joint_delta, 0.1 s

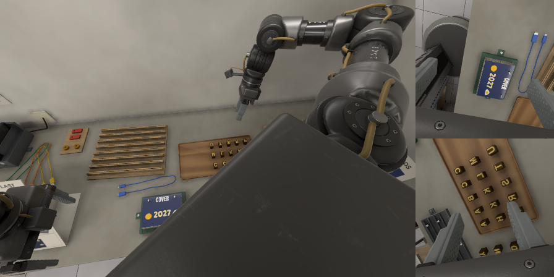R joints 97 84 -107 113 -72 17 -99, 352 -463 223, -5 37 -93, 63 -71 -31, 54. L joints 122 18 -116 140 -57 9 81, 356 148 319, 0 0 -100, 81 -59 0, 110. Torso joints 901. Base. Head -44 56. Camera 101 -50 734, 40 -39 -83, -69 -72 0

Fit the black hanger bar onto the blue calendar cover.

R476551491487490448428500 L500499500500500500500500 B500500500
